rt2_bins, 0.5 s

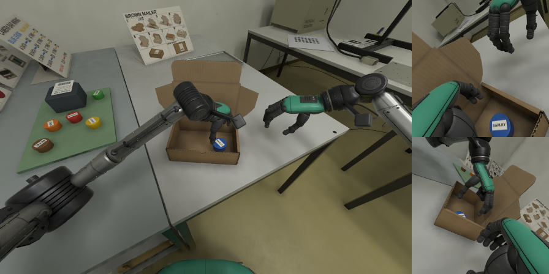R 547 -235 831, 8 24 -97, 32 91 25, 50, tips 15 14 124, 21 79 125, 4 80 125, -13 80 122, -27 82 109. L 549 -49 814, 6 -5 -100, -84 54 -8, 80, tips 15 2 125, 24 -93 126, 6 -93 126, -10 -41 61, -22 -40 55. Base. Head 0 34. Camera 195 0 1186, 66 0 -75, 0 -100 0

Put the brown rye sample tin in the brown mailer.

0 128 128 128 128 128 128 122 128 128 128 128 128 128 128 128 128 128 128 128 128 128 128 124 207 153 128 128 128 20 128 128 128 128 128 128 128 128 128 128 128 130 128 128 129 128 128 128 128 128
